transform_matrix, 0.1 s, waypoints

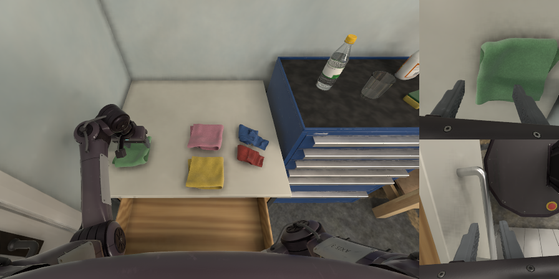R 79 64 742, 31 0 -95, -95 2 -31, 28. L 553 279 887, 21 0 -98, 1 100 0, 66. Base. Head 0 54. Camera 127 2 1523, 58 0 -81, 0 -100 0
right matrix: -0.021 -0.952 0.307 0.079 -1.000 0.021 -0.003 0.064 -0.004 -0.307 -0.952 0.742; gripper: 0.028
left matrix: -0.978 0.006 0.209 0.553 0.005 1.000 -0.002 0.279 -0.209 -0.001 -0.978 0.887; gripper: 0.066
base: 0.000 0.000 0.000
head: 0.000 0.950

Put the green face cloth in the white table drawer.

right matrix: -0.109 -0.946 0.304 0.093 -0.993 0.114 -0.001 0.059 -0.034 -0.302 -0.953 0.787; gripper: 0.032
left matrix: -0.978 0.006 0.210 0.553 0.006 1.000 0.001 0.278 -0.210 0.002 -0.978 0.888
base: 0.001 0.000 0.000
head: 0.007 0.948
